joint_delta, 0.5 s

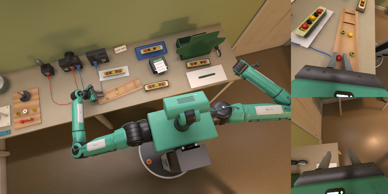R joints 76 106 -78 137 -120 101 114, 325 -585 188, 5 -57 -82, -100 -10 0, 57. L joints -3 63 2 98 -74 79 -77, 479 439 28, 13 -70 -70, -98 -19 0, 20. Torso joints 637. Base. Camera -87 204 1461, 31 -5 -95, -23 -97 -2

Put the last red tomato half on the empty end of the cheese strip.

L576516471535510519556497 B500500500
